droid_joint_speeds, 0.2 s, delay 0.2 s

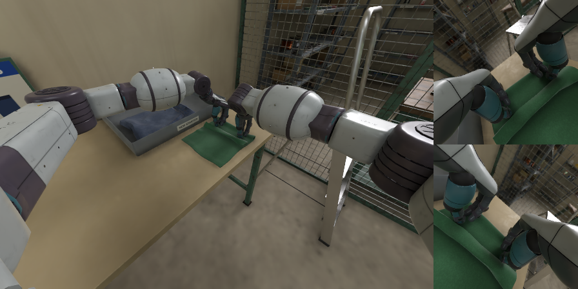R joints 117 0 -96 69 54 -73 78, 852 239 829, -6 0 -100, 100 -2 -6, 6, tips 21 44 153, 30 71 155, 6 71 154. L joints 108 55 -81 79 81 -53 2, 880 379 831, -7 3 -100, -92 38 7, 6, tips 21 -45 154, 29 -71 154, 6 -71 154. Torso joints 364. Base. Head 29 41. Camera 231 40 1321, 66 36 -66, 48 -88 0

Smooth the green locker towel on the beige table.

[-0.01, 0.00, 0.00, -0.01, 0.00, 0.00, 0.00, 0.95, 0.000, 0.000, 0.000, 0.000, 0.000, 0.000, 0.000, 0.000, 0.000, -0.01, 0.00, 0.00, -0.01, 0.00, 0.01, 0.00, 0.95, 0.000, 0.000, 0.000, 0.000, 0.000, 0.000, 0.000, 0.000, 0.000, 0.000, 0.000, 0.000, 0.00, 0.00, 0.00]
